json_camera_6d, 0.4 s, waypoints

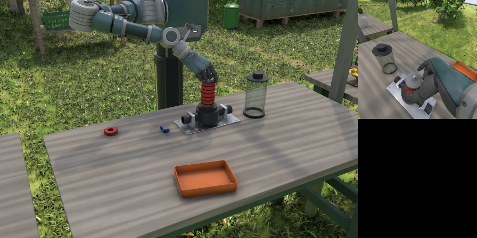R 115 -165 1440, 34 61 71, 72 32 -62, 45, tips 15 6 124, 15 88 126, 6 44 74, -10 40 66, -22 39 59. Base. Camera 738, -1 -88 -47
{"arm": {"position": [0.115, -0.165, 1.440], "rotation": [0.604, -0.723, 0.334, 0.721, 0.317, -0.617], "gripper": 0.045, "thumb": [0.015, 0.006, 0.124], "index": [0.015, 0.088, 0.126], "middle": [0.006, 0.044, 0.074], "ring": [-0.010, 0.040, 0.066], "little": [-0.022, 0.039, 0.059]}, "base": [0.000, 0.000, 0.000]}

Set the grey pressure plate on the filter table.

{"arm": {"position": [0.118, -0.166, 1.442], "rotation": [0.611, -0.719, 0.331, 0.716, 0.324, -0.618], "gripper": 0.044, "thumb": [0.015, 0.008, 0.124], "index": [0.015, 0.086, 0.126], "middle": [0.006, 0.044, 0.074], "ring": [-0.010, 0.040, 0.066], "little": [-0.021, 0.039, 0.060]}, "base": [-0.001, 0.000, 0.000]}
